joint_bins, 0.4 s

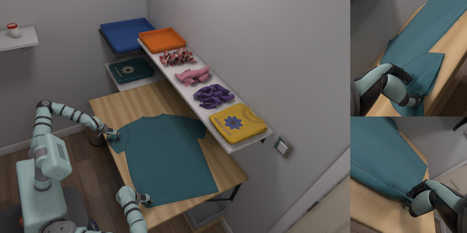R joints 98 62 -90 128 -164 97 -101, 506 -145 12, 1 1 -100, 98 -21 0, 1, tips 15 36 101, 17 51 104, 3 49 104. L joints 46 99 -45 121 75 -46 55, 505 349 13, 0 0 -100, -98 21 0, 37, tips 12 -13 105, 18 -63 106, 4 -62 105. Torso joints 128. Base. Camera 282 -704 1330, 38 58 -72, 87 -48 7

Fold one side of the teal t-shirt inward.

128 128 128 128 128 128 128 0 128 130 127 128 126 127 128 127 128 128 128 128 128 128 128 128 73 128 125 128 128 133 128 128 132 128 128 128 128 128
